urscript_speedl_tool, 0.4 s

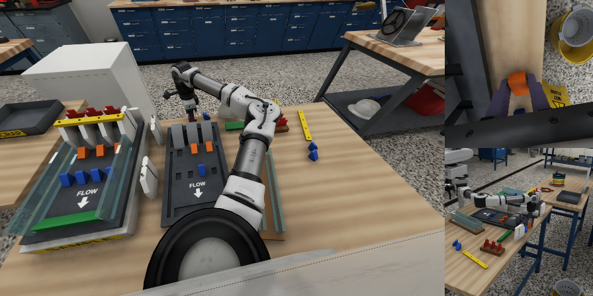R -154 485 577, 0 100 0, -36 0 93, 28. Base. Head -10 52. Camera 508, 0 78 62, 100 0 0

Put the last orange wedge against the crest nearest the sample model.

speedl(in_tool([0.000, 0.000, -0.015, 0.00, 0.00, 0.00]), a=5)
rq_move(255)
set_base([0.000, 0.000, 0.000])
set_head([0.00, 0.00])
